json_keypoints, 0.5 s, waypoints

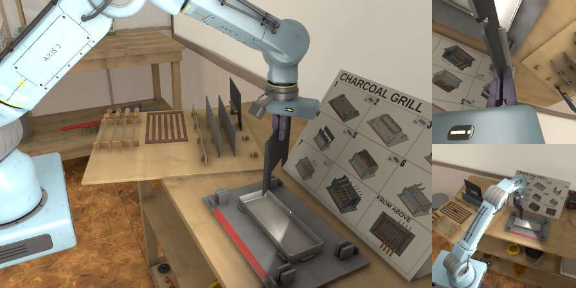R 636 -184 170, 2 -2 -100, -60 80 -3, 2. Base. Camera 209 -739 510, 39 79 -47, 90 -44 1
{"arm": {"points": [634.2, -181.1, 290.1, 643.1, -192.7, 170.4, 629.6, -174.7, 169.8]}, "base": [0.0, 0.0, 0.000]}

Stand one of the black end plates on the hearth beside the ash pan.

{"arm": {"points": [588.0, -366.1, 295.7, 588.7, -377.1, 175.8, 586.1, -357.3, 175.6]}, "base": [-0.1, 0.0, 0.000]}
